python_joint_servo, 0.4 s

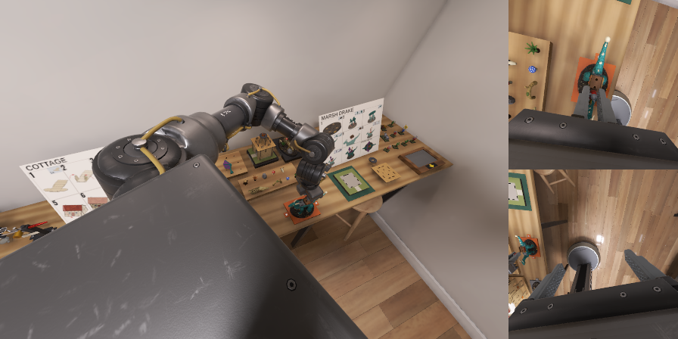R joints 131 33 -122 104 -75 31 156, 513 -281 448, 0 0 -100, 0 -100 0, 110. L joints 75 30 -100 108 -70 -30 -34, 490 179 128, 23 -6 -97, -31 -95 -1, 15. Torso joints 921. Base. Head 50 53. Camera 98 56 759, 39 47 -80, 77 -64 0
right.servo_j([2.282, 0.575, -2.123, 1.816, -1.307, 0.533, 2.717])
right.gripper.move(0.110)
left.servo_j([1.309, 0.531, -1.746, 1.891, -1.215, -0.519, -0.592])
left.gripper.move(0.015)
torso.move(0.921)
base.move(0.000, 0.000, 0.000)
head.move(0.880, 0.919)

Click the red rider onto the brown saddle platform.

right.servo_j([2.281, 0.576, -2.124, 1.815, -1.306, 0.533, 2.716])
left.servo_j([1.288, 0.518, -1.751, 1.868, -1.192, -0.541, -0.617])
left.gripper.move(0.000)
